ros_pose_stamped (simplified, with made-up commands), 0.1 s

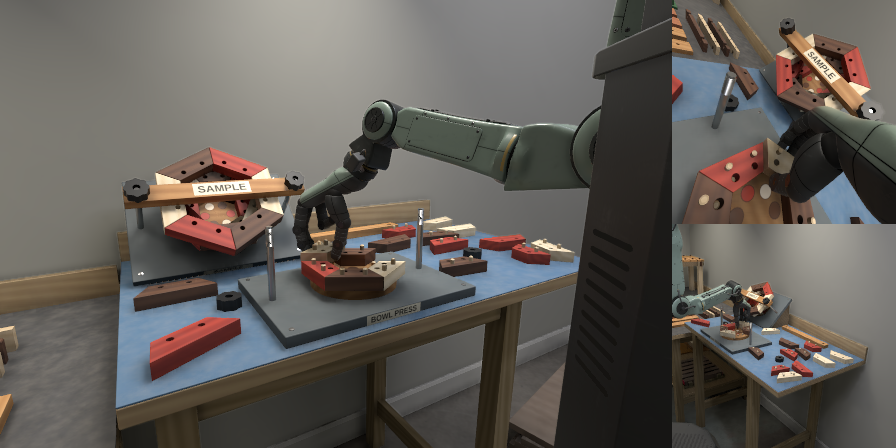R 329 395 76, 0 0 -100, 36 93 0, 36, tips 19 29 148, 31 84 150, 8 84 150, -13 52 67. Base. Camera -355 251 281, 96 17 -22, 17 -99 -1
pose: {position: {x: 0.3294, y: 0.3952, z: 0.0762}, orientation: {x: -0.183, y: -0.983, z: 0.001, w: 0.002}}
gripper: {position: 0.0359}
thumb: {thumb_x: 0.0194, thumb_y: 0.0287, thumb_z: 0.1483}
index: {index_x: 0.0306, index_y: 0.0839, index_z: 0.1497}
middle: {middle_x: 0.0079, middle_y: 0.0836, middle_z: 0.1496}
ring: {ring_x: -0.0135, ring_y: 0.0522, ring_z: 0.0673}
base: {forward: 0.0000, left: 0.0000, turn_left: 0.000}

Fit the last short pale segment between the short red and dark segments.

pose: {position: {x: 0.3292, y: 0.3949, z: 0.0719}, orientation: {x: -0.183, y: -0.983, z: 0.001, w: 0.002}}
gripper: {position: 0.0212}
thumb: {thumb_x: 0.0236, thumb_y: 0.0689, thumb_z: 0.1333}
index: {index_x: 0.0289, index_y: 0.0629, index_z: 0.1438}
middle: {middle_x: 0.0071, middle_y: 0.0636, middle_z: 0.1418}
ring: {ring_x: -0.0135, ring_y: 0.0523, ring_z: 0.0673}
